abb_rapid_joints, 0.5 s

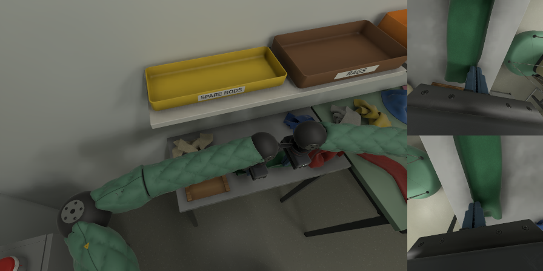R joints 88 48 -86 121 89 -92 -18, 650 -150 44, 1 1 -100, 100 3 1, 2. L joints 91 32 -89 116 90 -91 -3, 645 0 43, 1 0 -100, -100 -3 -1, 2. Torso joints 455. Base. Camera 417 211 748, 52 -9 -85, -21 -98 -3
T_ROB_R: MoveAbsJ [87.8,47.8,-85.7,121.4,89.0,-92.4,-18.0], vmax, fine, tool0;
T_ROB_R: g_MoveTo 1.7;
T_ROB_L: MoveAbsJ [90.7,31.6,-89.4,116.4,89.7,-90.6,-3.4], vmax, fine, tool0;
T_ROB_L: g_MoveTo 1.8;
Set_torso [455.1];
Set_base [0.0,0.0,0.0];

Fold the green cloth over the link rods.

T_ROB_R: MoveAbsJ [87.9,47.9,-86.9,121.4,89.2,-91.7,-18.0], vmax, fine, tool0;
T_ROB_R: g_MoveTo 0.1;
T_ROB_L: MoveAbsJ [89.9,31.6,-89.8,116.7,89.2,-90.2,-3.2], vmax, fine, tool0;
T_ROB_L: g_MoveTo 1.1;
Set_torso [453.9];
Set_base [-0.1,0.0,0.0];
